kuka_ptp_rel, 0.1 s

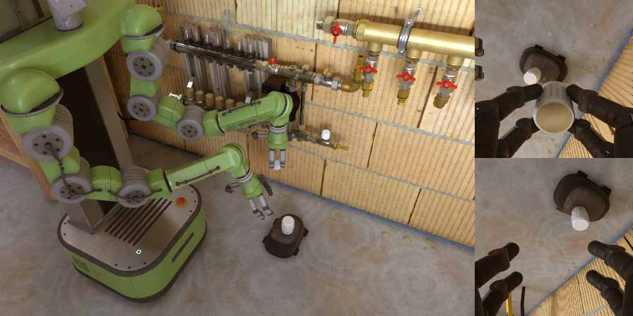R joints -48 0 47 52 145 89 84, 478 190 343, 37 20 -91, -47 88 0, 74, tips 18 -45 147, 18 45 147, -18 45 147, -18 -45 147. L joints 22 -16 63 66 59 -147 -31, 448 350 399, 0 0 -100, -38 92 0, 23, tips 19 20 145, 18 -19 145, -18 -13 144, -18 13 145. Torso joints 232. Camera 886 -622 1399, -39 62 -68, 87 48 -6

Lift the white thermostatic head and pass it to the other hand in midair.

R: PTP_REL {A1 -0.01, A2 -0.04, A3 -0.05, A4 0.09, A5 -0.01, A6 0.01, A7 0.01}
R: GRIP(74.5)
L: PTP_REL {A1 -0.03, A2 0.04, A3 -0.12, A4 0.06, A5 -0.03, A6 0.04, A7 0.00}
L: GRIP(7.9)
L: SET_ring({ring_x 0.0, ring_y 0.0, ring_z 1.0})
SET_torso({t1 -8.4})
